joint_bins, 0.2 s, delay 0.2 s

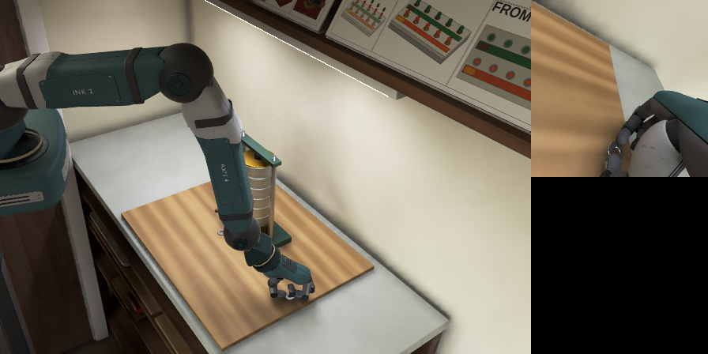R joints 20 73 97 -27 0, 581 -174 12, 0 0 -100, 94 -34 0, 8, tips 18 28 107, 19 59 108, 6 44 70. Torso joints 876. Base. Camera 242 -935 928, 27 77 -57, 95 -31 3

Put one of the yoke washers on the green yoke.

124 115 140 129 128 0 128 128 128 128 128 128 128 128 126 128 128 128 128
